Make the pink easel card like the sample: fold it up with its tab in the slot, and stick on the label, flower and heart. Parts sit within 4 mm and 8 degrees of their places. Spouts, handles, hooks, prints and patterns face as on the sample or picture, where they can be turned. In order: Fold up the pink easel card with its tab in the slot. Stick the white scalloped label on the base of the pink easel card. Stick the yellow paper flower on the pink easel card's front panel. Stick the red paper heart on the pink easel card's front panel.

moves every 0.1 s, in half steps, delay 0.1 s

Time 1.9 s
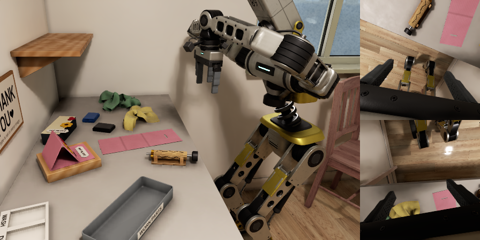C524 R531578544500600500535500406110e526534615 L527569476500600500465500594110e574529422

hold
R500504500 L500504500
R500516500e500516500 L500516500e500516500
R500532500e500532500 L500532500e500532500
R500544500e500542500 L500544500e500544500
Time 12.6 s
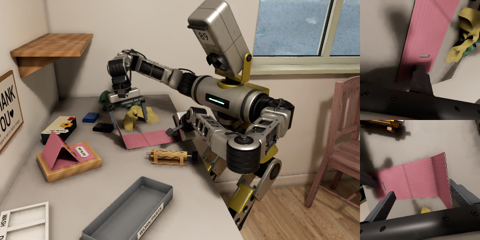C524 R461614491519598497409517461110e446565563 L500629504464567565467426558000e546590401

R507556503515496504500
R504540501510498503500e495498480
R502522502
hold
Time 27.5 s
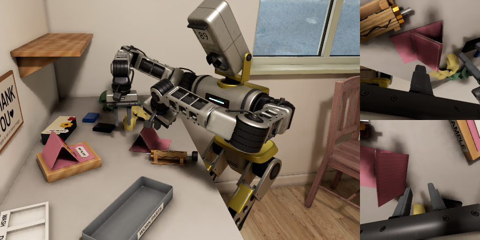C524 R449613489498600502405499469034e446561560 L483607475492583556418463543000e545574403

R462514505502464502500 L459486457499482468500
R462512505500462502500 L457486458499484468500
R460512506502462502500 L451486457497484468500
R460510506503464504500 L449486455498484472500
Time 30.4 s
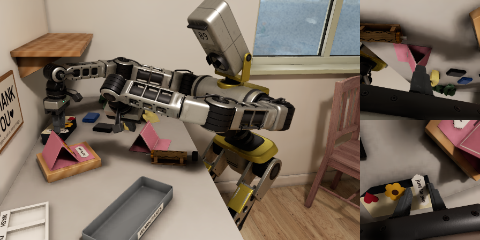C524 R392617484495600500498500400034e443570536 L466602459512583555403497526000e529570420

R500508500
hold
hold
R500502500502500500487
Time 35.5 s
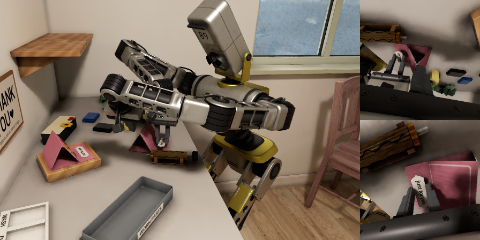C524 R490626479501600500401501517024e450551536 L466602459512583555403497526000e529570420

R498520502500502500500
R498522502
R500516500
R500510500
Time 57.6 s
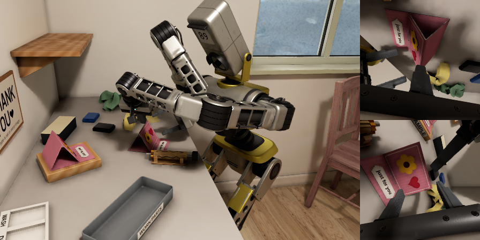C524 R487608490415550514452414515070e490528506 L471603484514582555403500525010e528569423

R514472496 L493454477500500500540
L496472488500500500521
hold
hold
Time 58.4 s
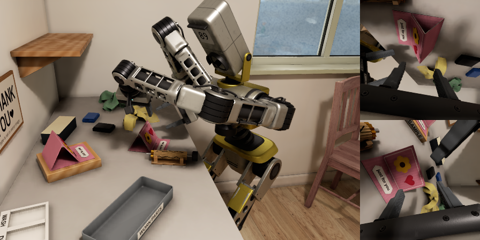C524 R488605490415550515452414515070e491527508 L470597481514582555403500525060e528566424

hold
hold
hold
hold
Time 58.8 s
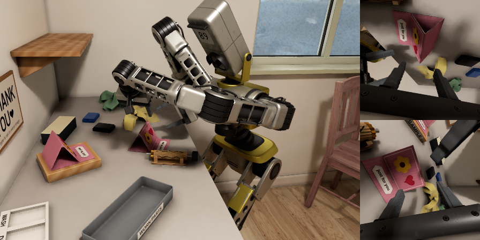C524 R488605490415550515452414515070e490527508 L470597481514582555403500525060e528566424

done
